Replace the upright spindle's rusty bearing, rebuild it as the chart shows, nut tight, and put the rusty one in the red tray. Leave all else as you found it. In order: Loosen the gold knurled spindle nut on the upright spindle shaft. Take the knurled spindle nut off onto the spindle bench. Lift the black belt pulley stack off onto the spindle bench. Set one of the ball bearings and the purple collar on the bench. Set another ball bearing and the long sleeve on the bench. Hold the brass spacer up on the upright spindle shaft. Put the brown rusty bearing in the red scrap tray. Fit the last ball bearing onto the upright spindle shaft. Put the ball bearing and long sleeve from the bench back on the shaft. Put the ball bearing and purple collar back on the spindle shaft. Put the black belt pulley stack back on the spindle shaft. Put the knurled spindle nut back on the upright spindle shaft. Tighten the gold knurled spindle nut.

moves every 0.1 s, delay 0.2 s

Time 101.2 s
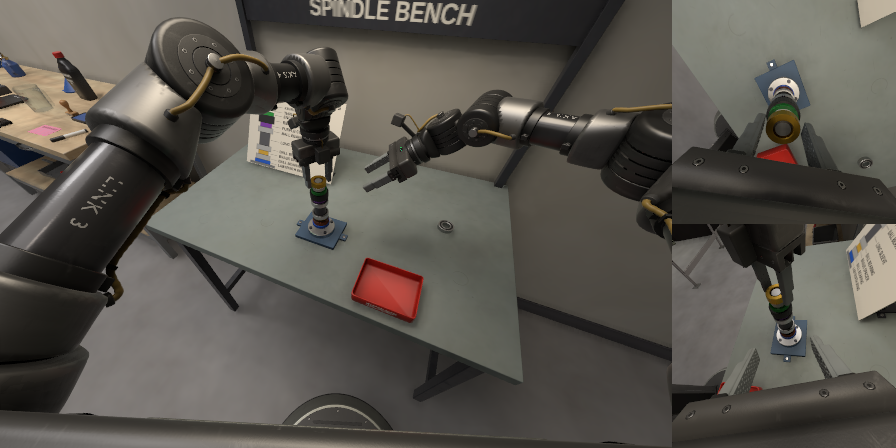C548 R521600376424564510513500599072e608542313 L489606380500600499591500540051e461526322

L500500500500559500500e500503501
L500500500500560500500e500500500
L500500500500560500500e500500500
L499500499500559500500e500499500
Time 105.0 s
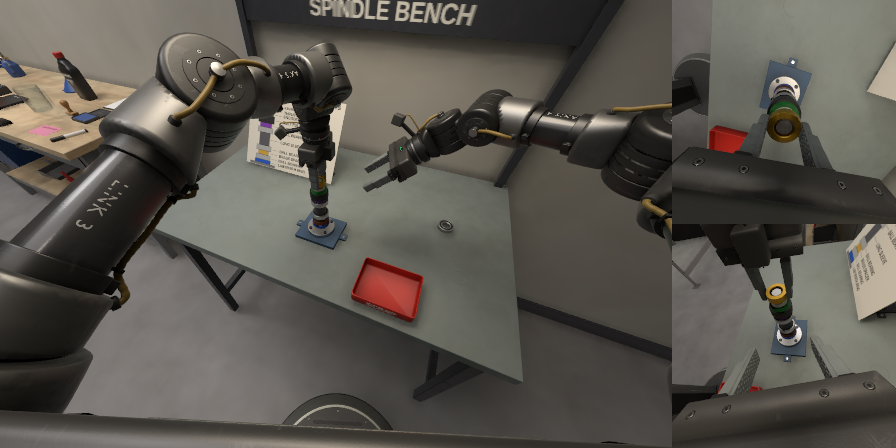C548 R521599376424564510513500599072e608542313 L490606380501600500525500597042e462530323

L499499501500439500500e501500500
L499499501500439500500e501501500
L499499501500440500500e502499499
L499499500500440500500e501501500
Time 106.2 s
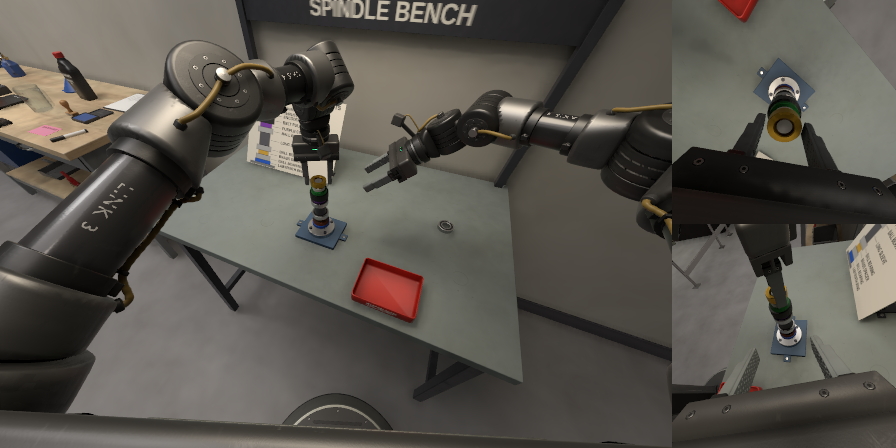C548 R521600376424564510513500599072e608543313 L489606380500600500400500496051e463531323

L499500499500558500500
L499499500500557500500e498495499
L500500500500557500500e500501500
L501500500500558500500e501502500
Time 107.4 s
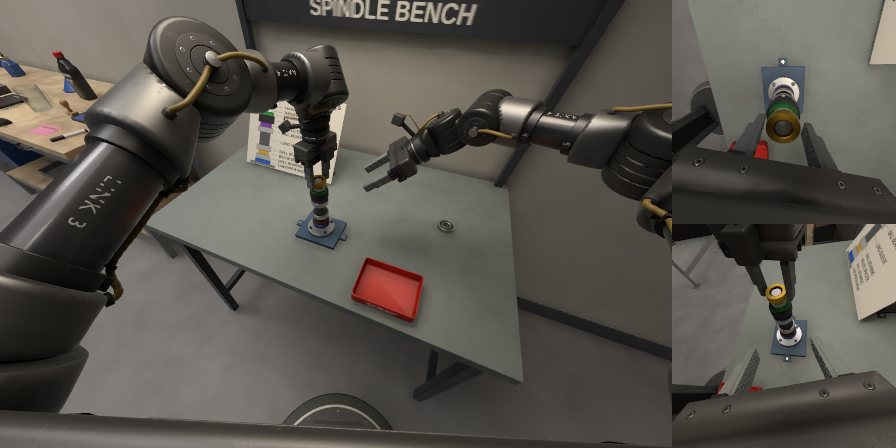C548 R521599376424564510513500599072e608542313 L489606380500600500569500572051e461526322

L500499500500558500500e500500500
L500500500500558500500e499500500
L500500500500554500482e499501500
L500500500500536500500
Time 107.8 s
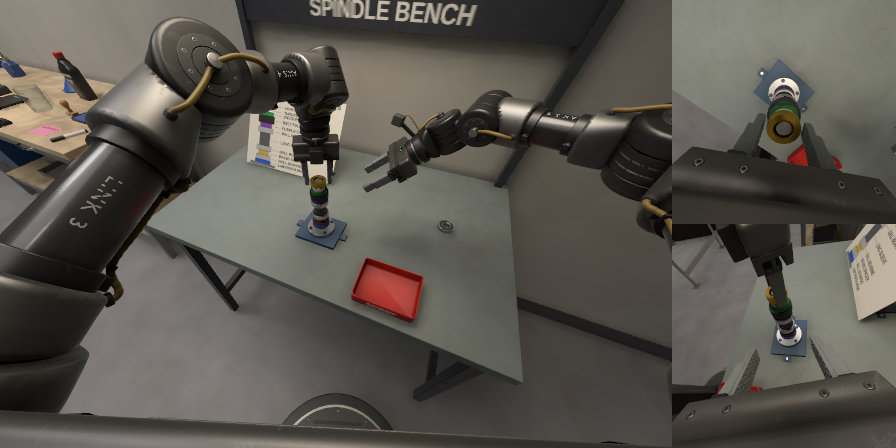C548 R521600376424564510513500599072e608543313 L489606380500600500600500497051e461526322

L500500500500515500500
hold
hold
hold
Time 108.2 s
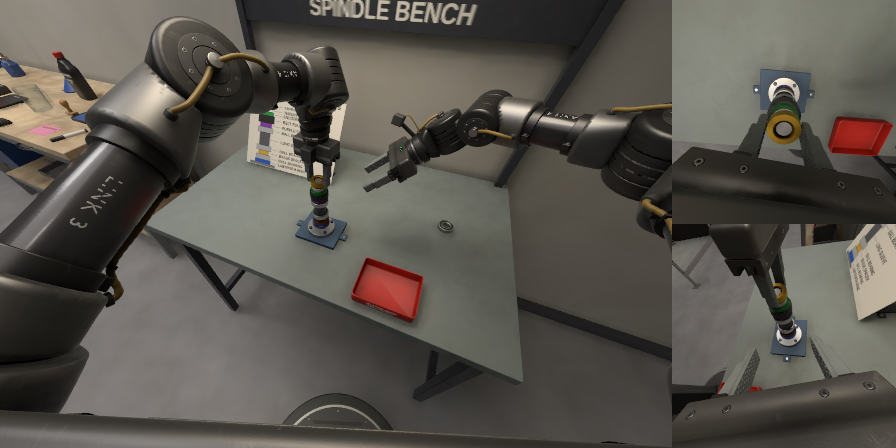C548 R521600376424564510513500599072e608542313 L489606380500600500585500447043e461526322

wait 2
L499499500500477500500
L499499500500453500500
L499499500500443500500
L500499500500442500500e503506501
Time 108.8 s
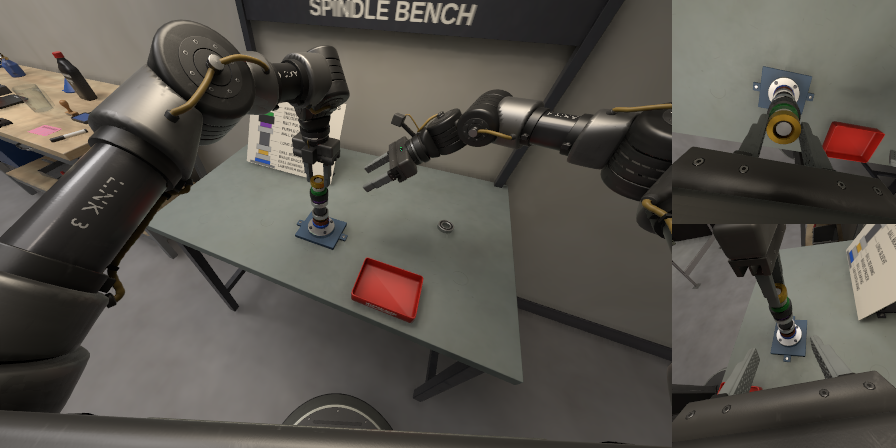C548 R521600376424564510513500599072e608542313 L489606380500600500594500466043e461527322

L500499500500442500500e501501500
L500498500500442500500e499500500
L500498500500442500500e499500500
L500498500500442500500e500500500
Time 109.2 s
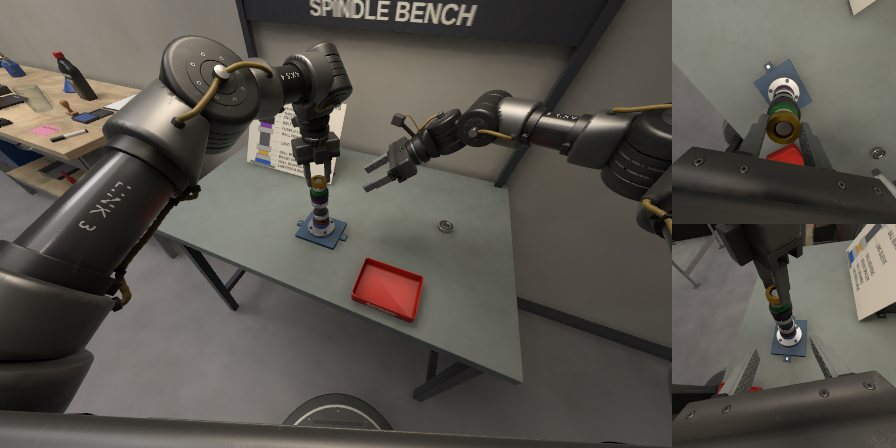C548 R521600376424564510513500599072e608542313 L489606380500600500588500547043e463530323

L501498500500442500500e501498499
L501498500500441500500e502497499
L502498500500442500500e503498499
L502498501500442500500e503498499
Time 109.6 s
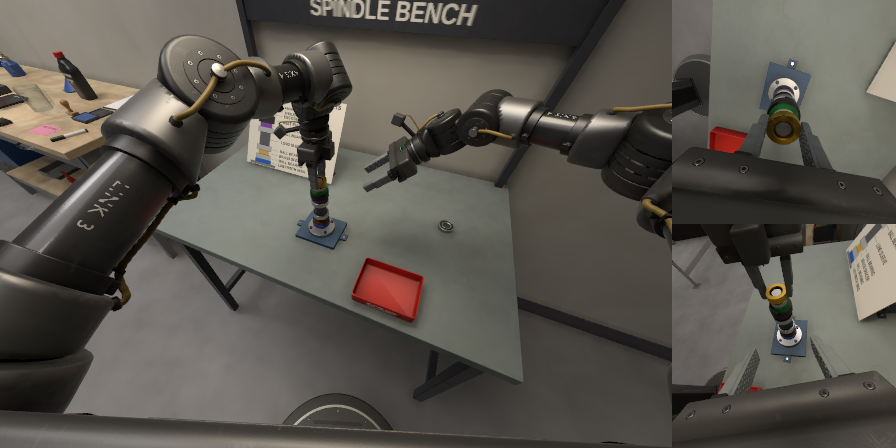C548 R521599376424564510513500599072e608542313 L489606380500600500514500599042e462530323

L502498501500442500500e503500499
L502498502500442500500e503500499
L501498502500442500500e503498499
L501497503500442500500e503499499
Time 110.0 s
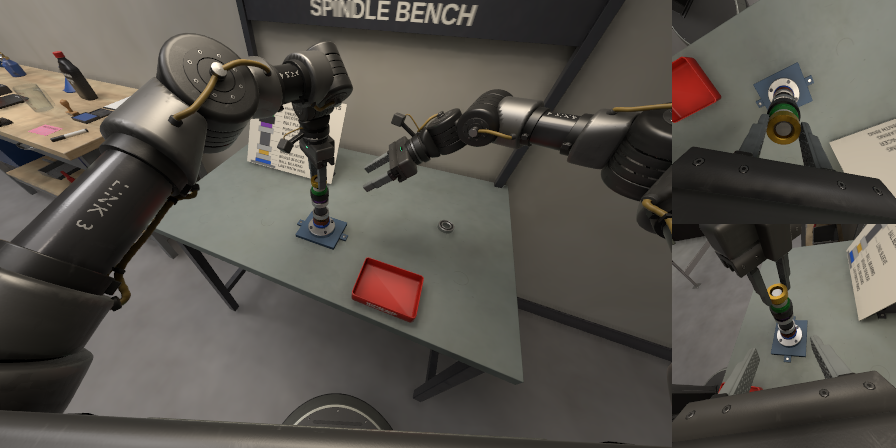C548 R521599376424564510513500599072e608542314 L489606380500600500444500583042e462530323

L501497503501443500500e500501500
L501497503501446500500e501501500
L501497503501465500500
L500498503501486500500
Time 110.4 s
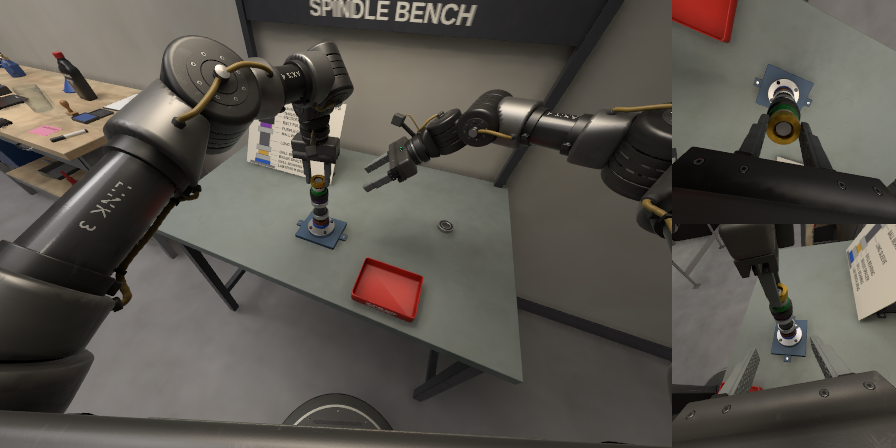C548 R521599376424564510513500599072e608542313 L489606380500600499401500515042e463530323

hold
L500499503501500500500
hold
hold
R495502501 L500492503
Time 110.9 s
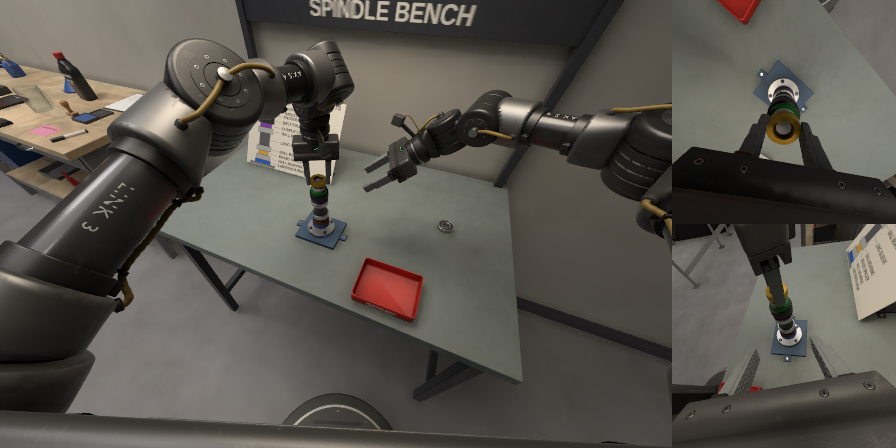C548 R521600376424564510513500599072e608543313 L489605380500600499400500493042e464531323

R488506502 L499485503501503500500
R477511503 L492481503501515500500
R467514504 L483485499500528500500
R460516505 L475490498500539500500
R457518505 L472496498500545499500
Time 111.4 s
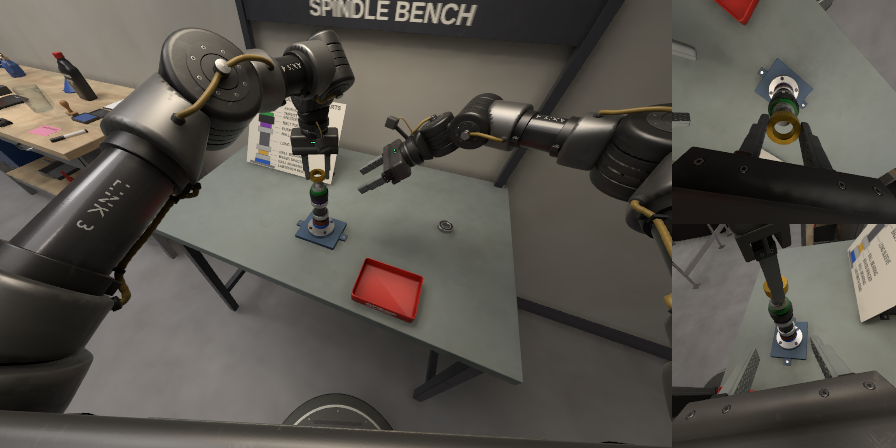C548 R514603377424564510513500599072e601545316 L487600380500600500400500507042e460525321

R459517505 L472502498499547500500
R463516505 L473507498500547500500e471494502
R468513504 L474514498500547500500e470504505
R474511503 L473521498500546500500e469510506
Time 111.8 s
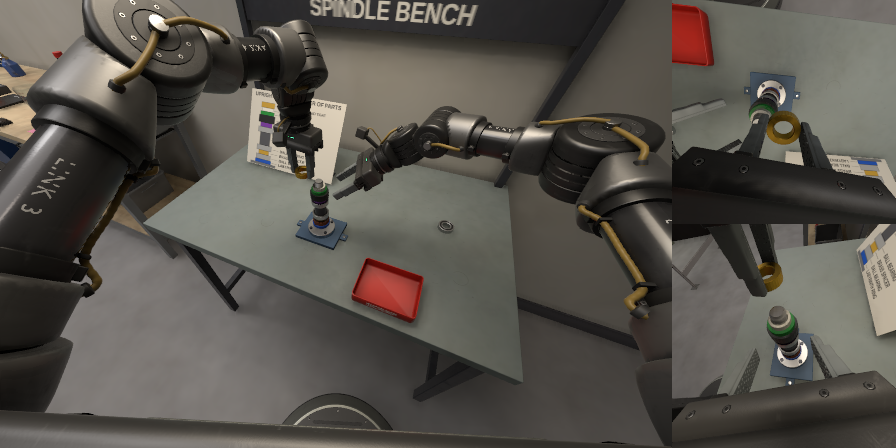C548 R500609379424564509513501599072e591550320 L478599380500600500419500558042e451520322

R481507502 L472529498500547500500e470516507
R489504501500500500470 L472536498500547500500e470521507
R496501501 L473542498500547500500e471526507
R500501500 L473546498500547500500e474530507
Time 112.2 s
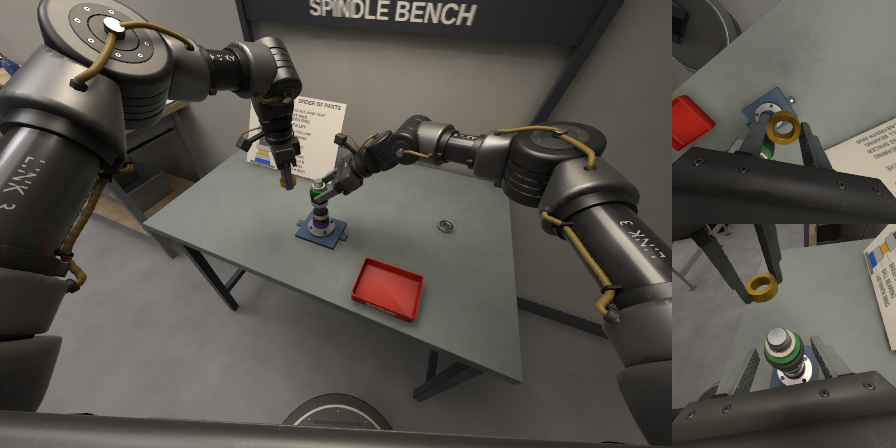C548 R489614380424564510513500599072e580553322 L466607379500600500473500596042e438523324

L475549499500545500500e476535506
L476551499501542500500e479538505
L479553499501535500500e484538503
L484552499500528500500e492538503
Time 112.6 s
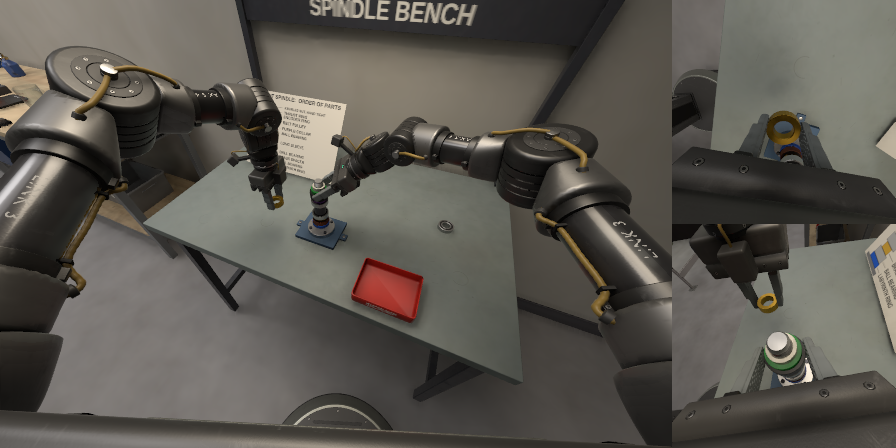C548 R487615380424564510513500599052e578554323 L455626379500600499539501592042e427536327

L490548499500517500500e497537503
L496541500501508500500
L499530499
L500517500501501500518
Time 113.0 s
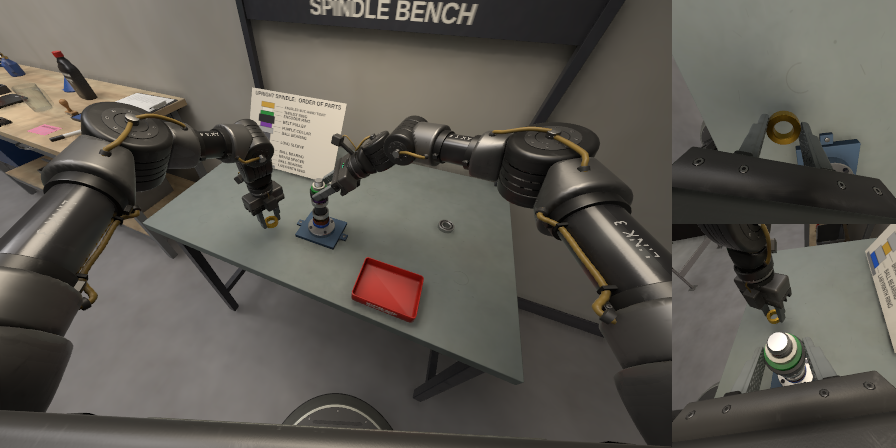C548 R487614380424564509513500599052e579554322 L448650378500600499573500569042e424555328

L500507500
L500502500500500500500
hold
L500500499
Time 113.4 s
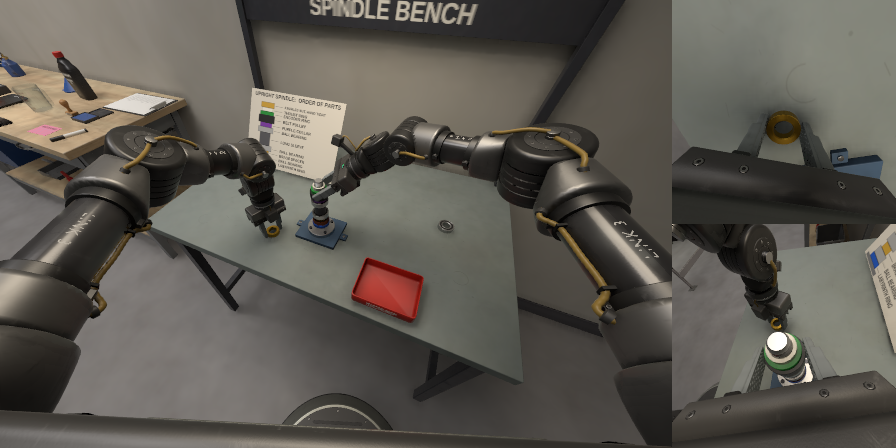C548 R487614380424564510513500599052e579554323 L448657378500600500574500567052e424558328

hold
hold
hold
R500492500 L500492500
R500483500 L501483500500502499500
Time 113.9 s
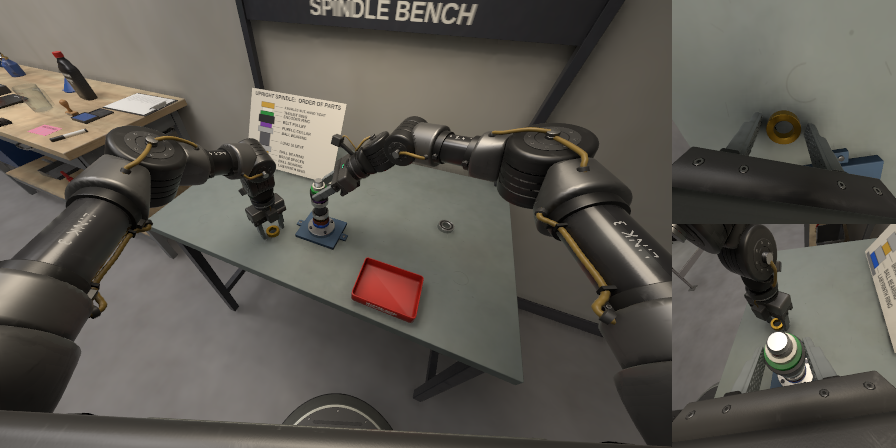C548 R487614380424564510513500599052e579554323 L448657378500600500574500568060e424558328

R500469500 L505472500501511496500
R501460500 L510466500502522492510
R504460499 L514466500503534487500
R511471498 L517471500505540485500
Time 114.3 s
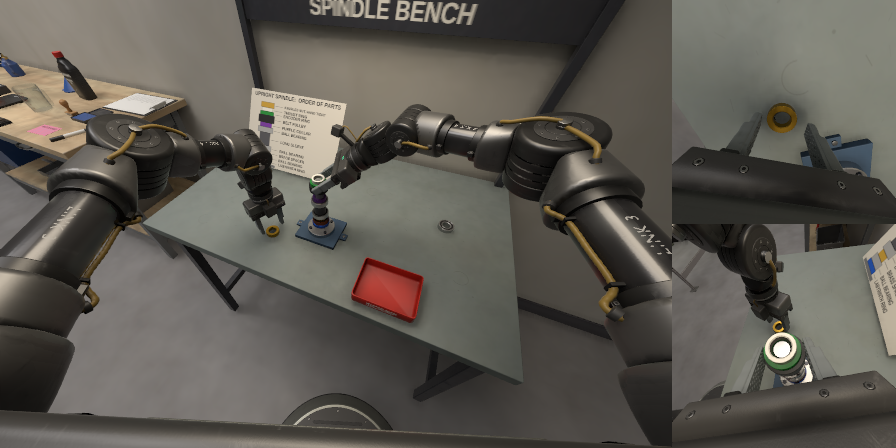C548 R487606380424564509513501599052e579550322 L449649378504600501580497559060e422553328

R523483498 L518475501509543484500
R535494496500500500500 L520476501512544483500
R543508494 L519477501514542483500
R545521493 L519478501516542484500
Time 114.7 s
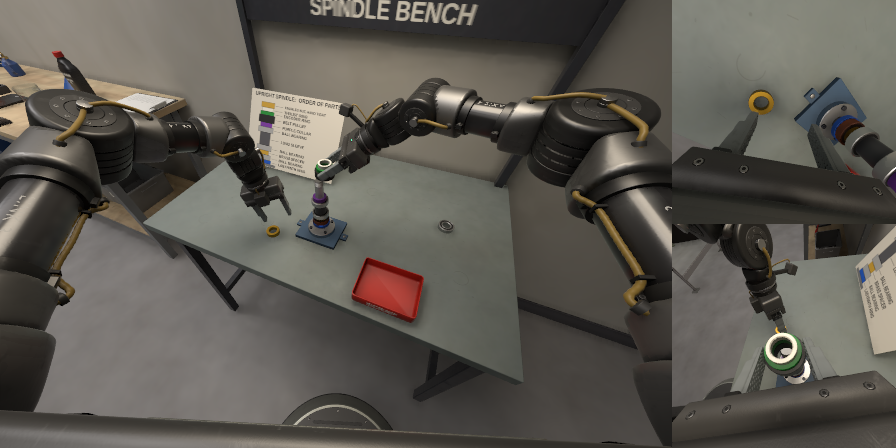C548 R494596380424564510513500599052e585542321 L456637379525597502597475506070e413544326

R541534494 L519478501519540484500
R535543496 L519479501522539484500
R530548496 L518480501524537484500
R528549496 L519479501526537484500
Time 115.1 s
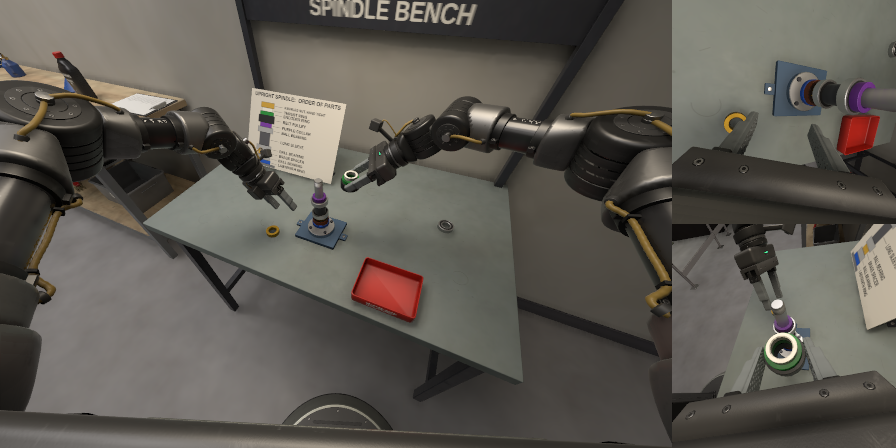C548 R511606377424564510513500599052e599546317 L464628379548588503574461445070e405541323

R527550496 L522479501529535484500
R524551496 L525481501529532484500
R521553497 L528488501524525487500
R515553498 L531497501518517491500
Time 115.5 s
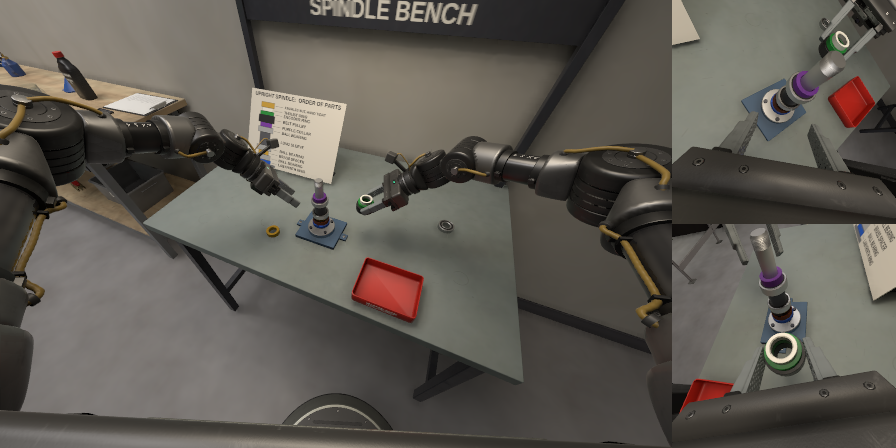C548 R523626376424564510513500599052e606557315 L473619380568573504526480406070e400541321

R509550499 L534505502510508495500
R504543499 L533511501
R502528500 L524509501
R500516499500500500518 L514506500500500500470
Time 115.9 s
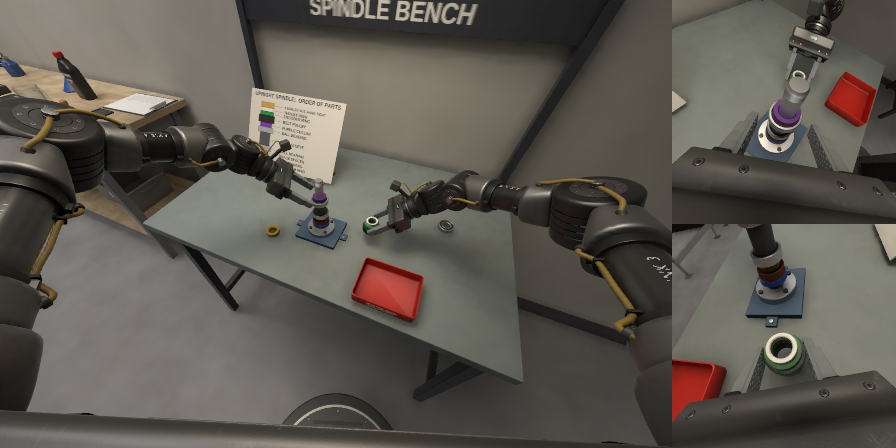C548 R528648375424564509513500599052e605570314 L486619380576565503504500400070e403546323

R500506499 L506502500
L501501499
R500500500
hold
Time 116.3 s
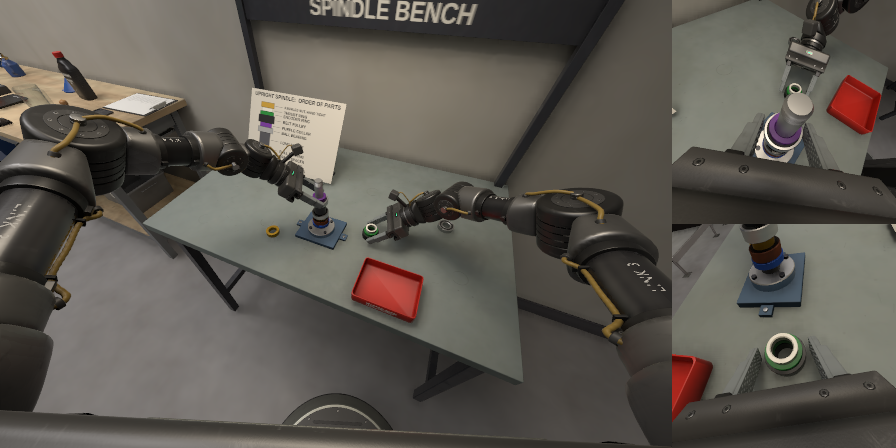C548 R528654375424564510513500599070e602576314 L492621380576564503504500400051e408549325

hold
hold
R500494500 L499494501
R500486500 L499485501
R500474500 L499470501
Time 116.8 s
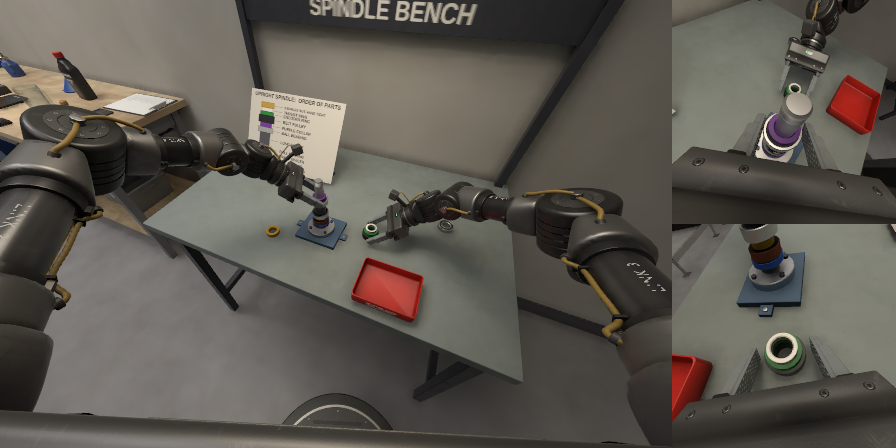C548 R528654375424564510513500599070e602576314 L491621380576564503504500400051e408549325

R498465500 L499459501
R490464501 L499453501
R480467502 L498455500
R466471504500500500500 L494464496
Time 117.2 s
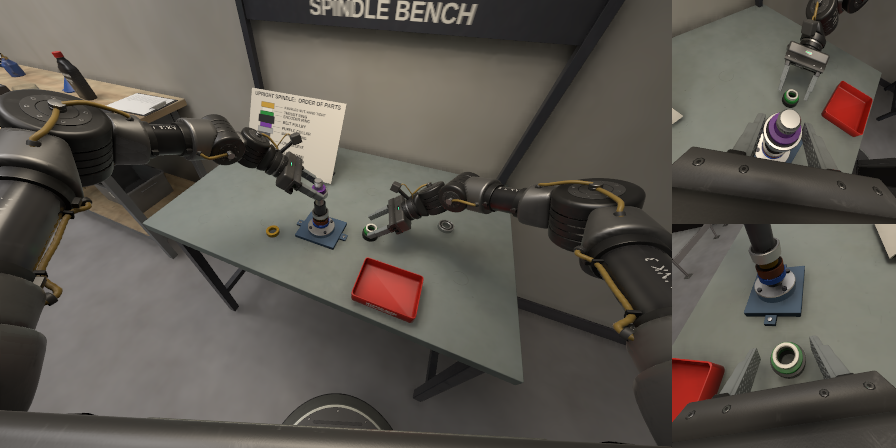C548 R528643375424564510513500599070e605568314 L491609380576565503504500400051e406539323

R457475506 L489476490
R451481506 L482488481
R451486506 L476497474
R454496505 L472511470
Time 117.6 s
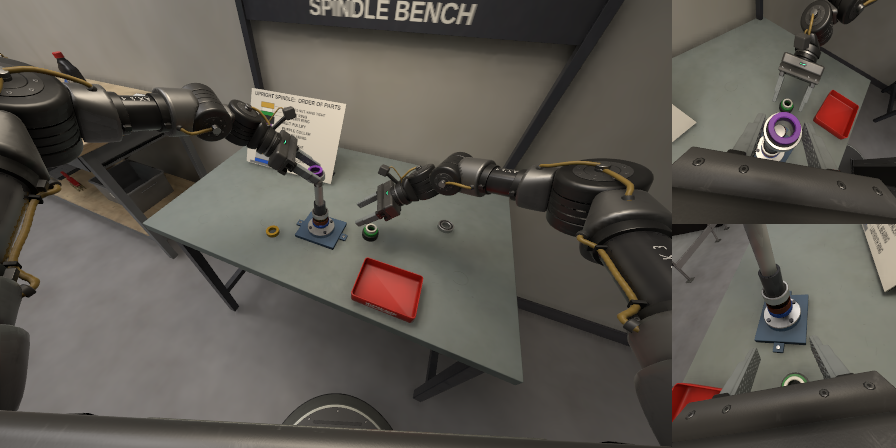C548 R513631377424564510513500599070e596563318 L488596377576565503504500400051e399532319

R458504505 L473524470
R465511505 L478536475
R471511505 L482544480e479528493
R480509503 L485549484
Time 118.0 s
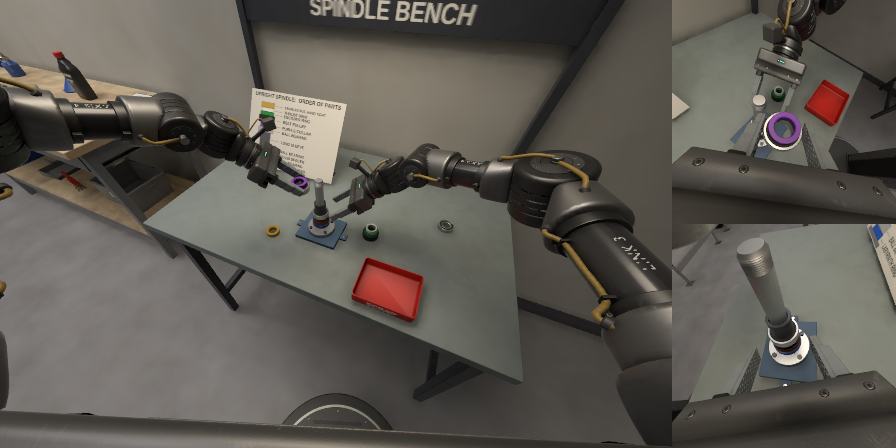C548 R495631379424564510513500599070e581565322 L478603366576564504504500400051e387535313

R488505501500500500470 L486550485
R495502500 L488550486
L489551487
L491552490e497539499
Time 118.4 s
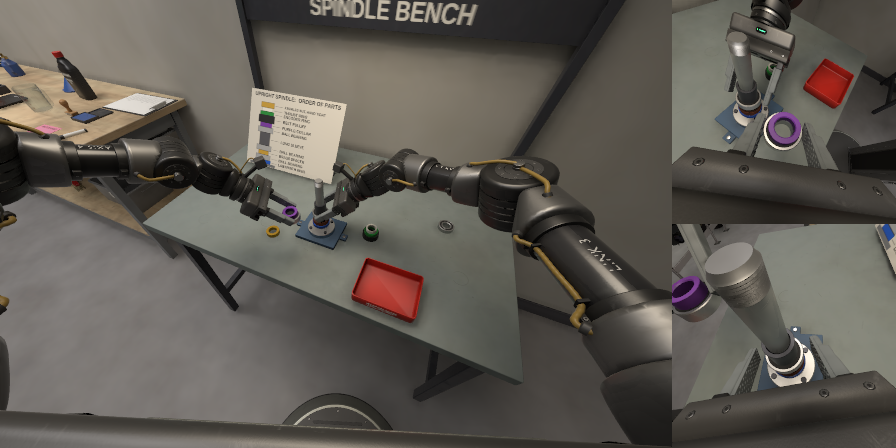C548 R488634380424564509513500599070e575567322 L472620360576564503504500400051e383545312

L493551493e500539499
L496546495e504532500
L499537498e508525503
L500526499e507517503
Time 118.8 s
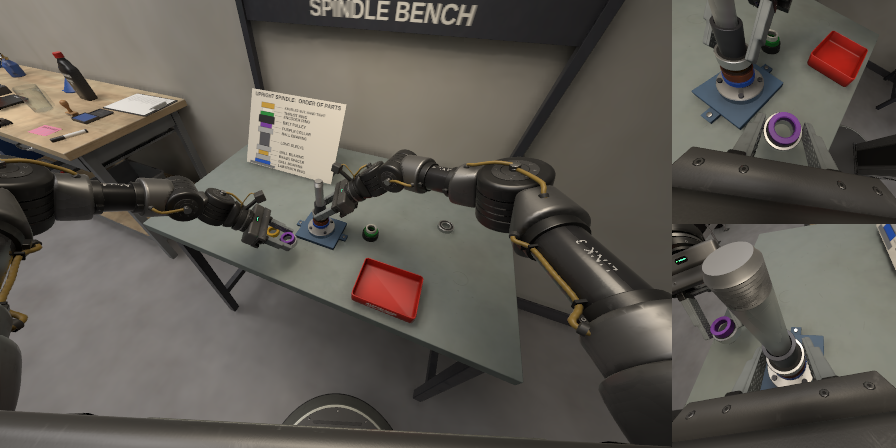C548 R487634380424564509513500599050e575567322 L468642356576564503504500400051e381560311

L500515500500500500517e504509501
L500506500
hold
hold
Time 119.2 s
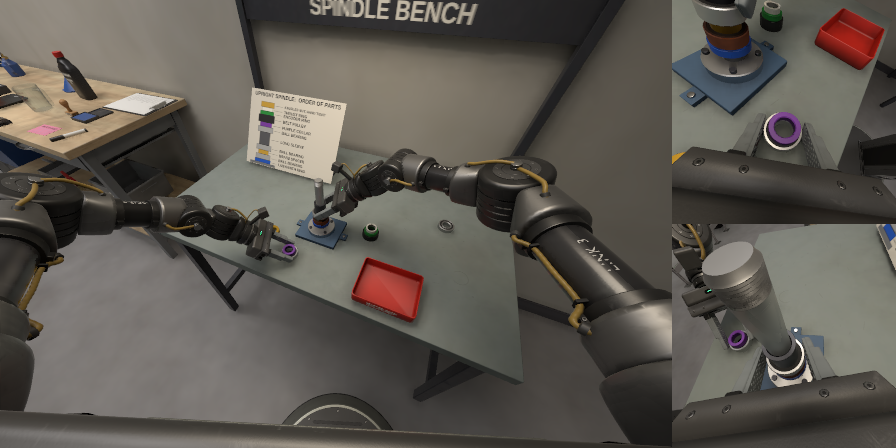C548 R487634380424564509513500599050e575567322 L468654355576564503504500400052e384567312

hold
hold
R500493500 L500493500
R500483500 L500486500
R500467500 L500476500
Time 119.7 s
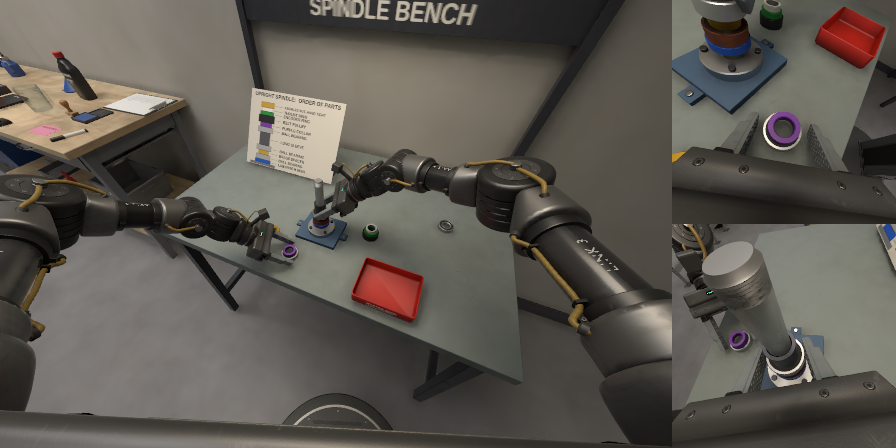C548 R487634380424564510513500599050e575567322 L468654355576564503504500400068e384568312

R501454500 L501470502500500500486
R501447500 L504467514
R501447500 L508469526500500500500
R501449500500500500500 L512474537
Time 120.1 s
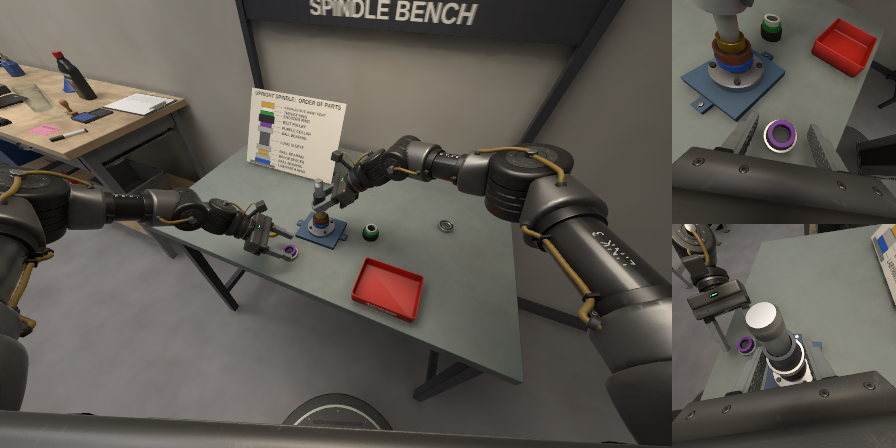C548 R487623380424564510513500599050e577560323 L468646356576564503504500400068e382562311

R502453501 L515479542
R508463504500501500500 L518484541
R518475508500503500500 L522489535
R529489512500505500500 L527498523
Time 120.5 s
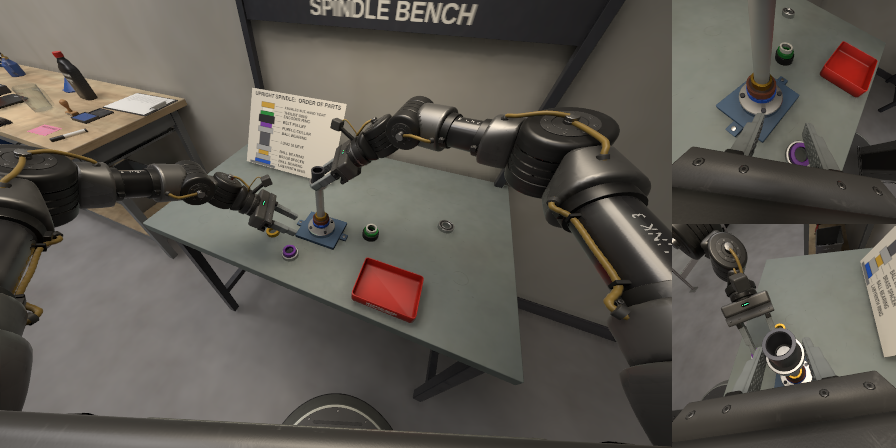C548 R487602380424564510513500599050e580547322 L472635369577564503504500400054e390558317

R537500516500506500500 L529506512
R542513519500507500500 L529511504
R543525520500507500500 L528511501
R540536518500506500500 L520509500
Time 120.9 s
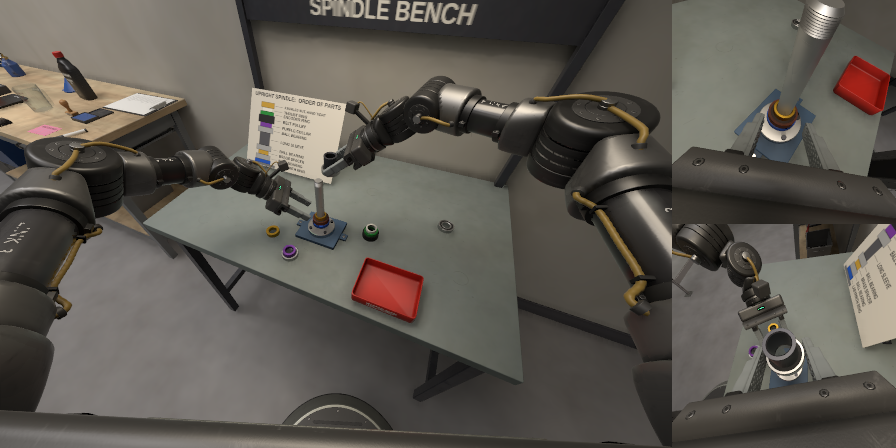C548 R498596385425565514519500598050e586543321 L482633380576564503504499400054e403559323

R536541516500506500500 L512504501501500500470
R535544515500506500500 L504502500
R533545514501506500500 L501501499
R531545514501505500500
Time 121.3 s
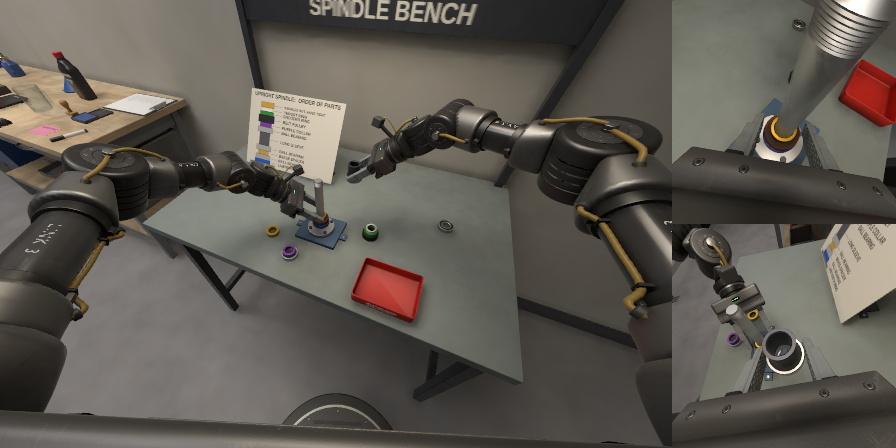C548 R516612393427565522529501596050e593554319 L491637380576564503504500400048e409563325

R529549513500505500500
R524551512500504501500
R519552509501504501500
R511548505
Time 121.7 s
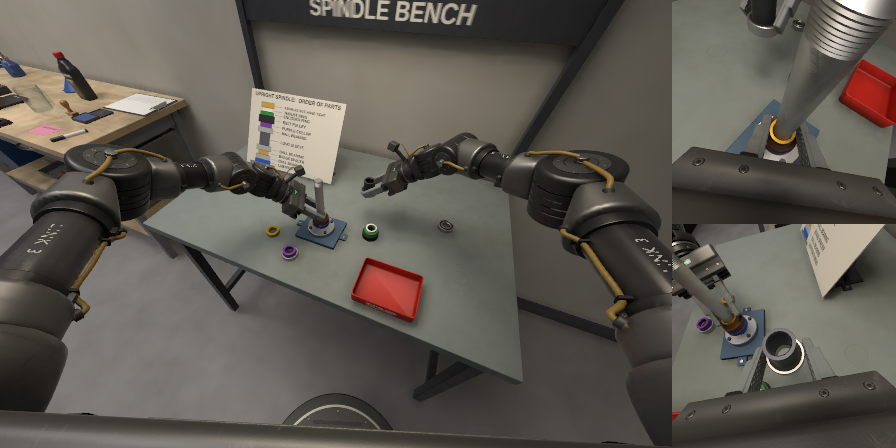C548 R529632399429565527536501593050e592568319 L491637380576564503504500400035e409563325

R505543502
R500529500
R499518500500500499518
R500507500
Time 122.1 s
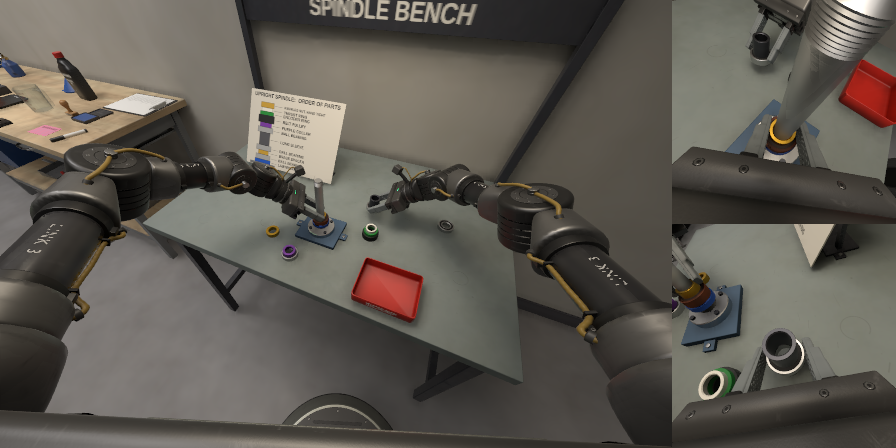C548 R533650401429564529538500592050e585579318 L491637380576564503504500400035e409563325

hold
hold
hold
hold
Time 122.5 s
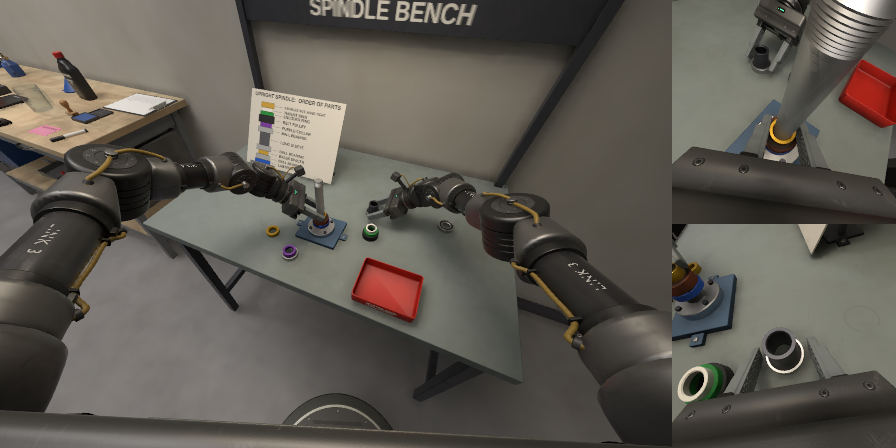C548 R533654401429564529538500592068e582582318 L491637380577564503504500400035e409563325

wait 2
R500493501 L500494501
R500484501 L500486501
R500471500 L499471501
R499463498500500500503 L499459501
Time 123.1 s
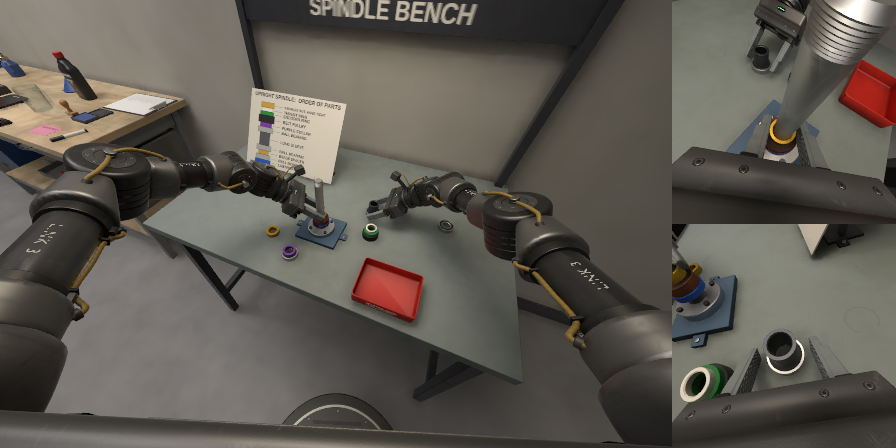C548 R533653401429564529538500592068e582582318 L491636380576564503504500400035e409562325

R496464496500499500500 L499452501
R489471491500497500500 L500450501
R476480482500494500500 L500450501
R465487473499491500500 L499451501
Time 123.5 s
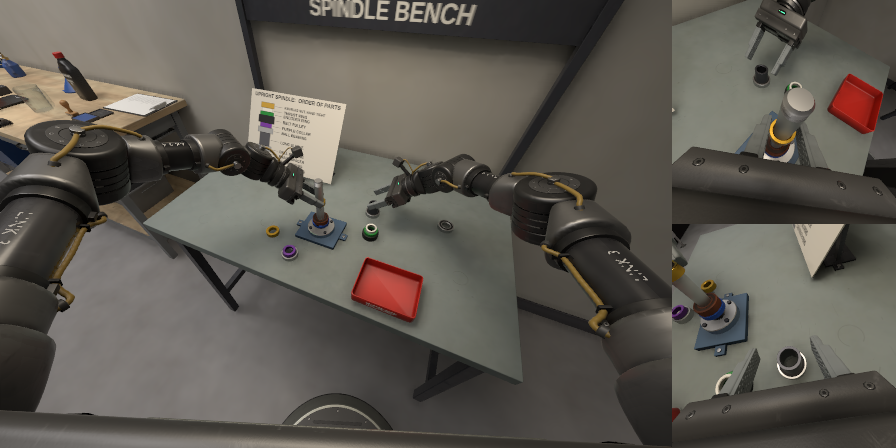C548 R531638400429564528537500593071e592570319 L491618380576565503504500400035e405550324

R459493468499489500500 L499455501
R457497467500489500500 L496462501e496475495
R455500468500490500500 L485473500e490480493
R454502472500491500500 L472483499
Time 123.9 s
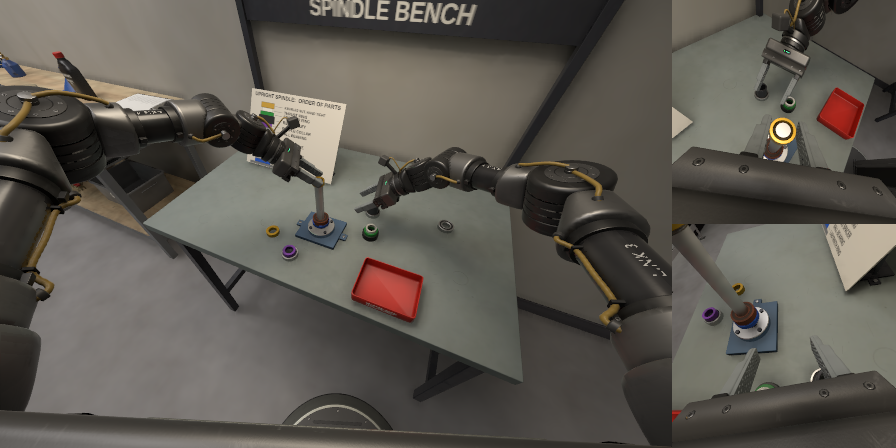C548 R518634389426564519525500597071e593566319 L491602380576565503504500400035e404542323

R456506481500493500500 L459492498
R459509491500495500500 L451497497
R464512498 L450500497
R468512502 L454501497
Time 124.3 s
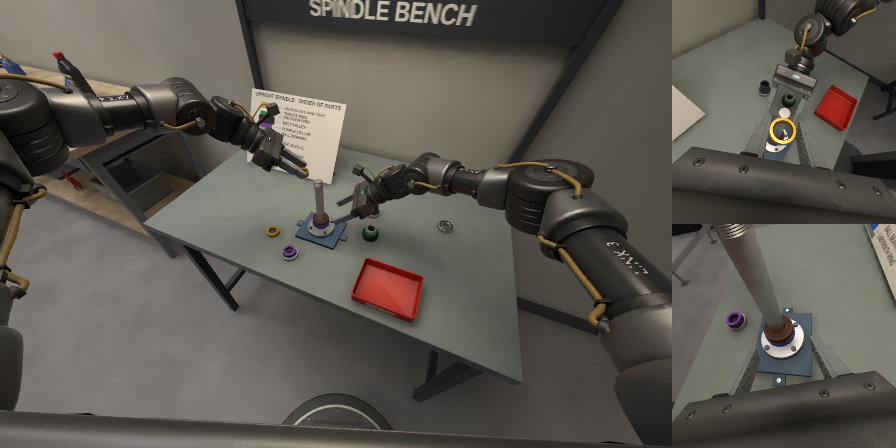C548 R500636380424564511514500599071e587567320 L478596380576564504504501400035e397536319

R478509503 L467500498
R487505502 L479500499
L491500499
R499501500
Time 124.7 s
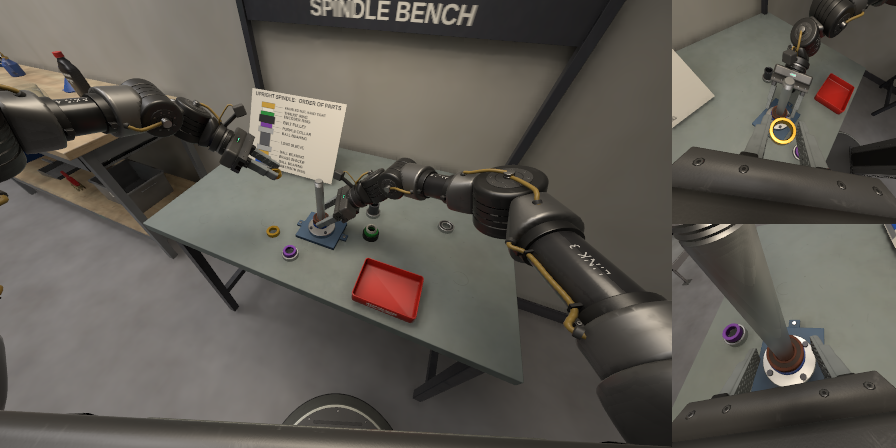C548 R488640380424565510513500599071e573571322 L461596379577564503504500400035e387535313

hold
R500500500500500500469
hold
L500499500
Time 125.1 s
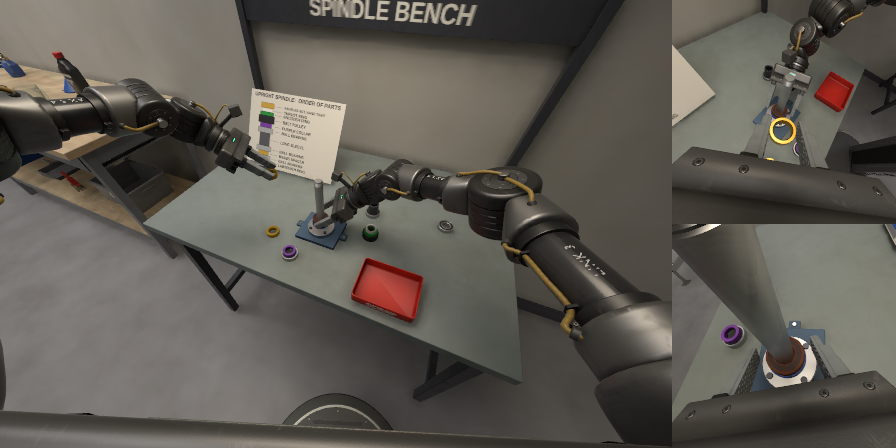C548 R487641380424564510513500599071e572571322 L460596379576564503504500400035e386535313

hold
hold
R500500500
hold
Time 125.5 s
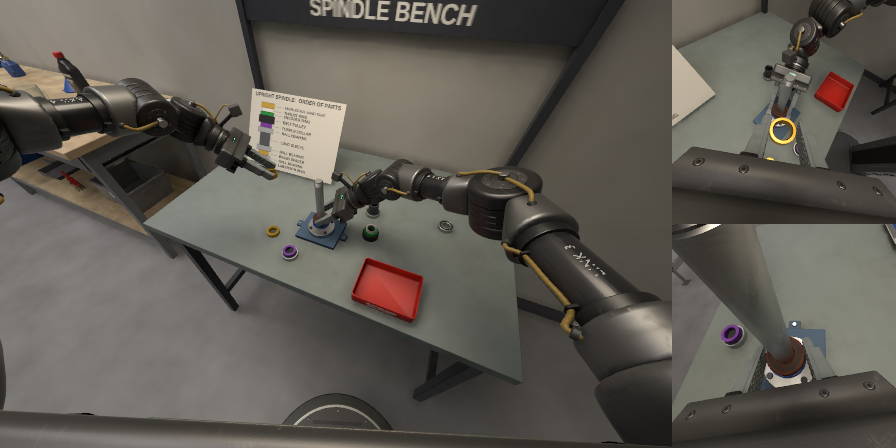C548 R487641380424565510513500599050e572571322 L460596379576564503504500400035e386535313

hold
R500493500
R500484500
R500469500
R501458500
R501451500
R500449500
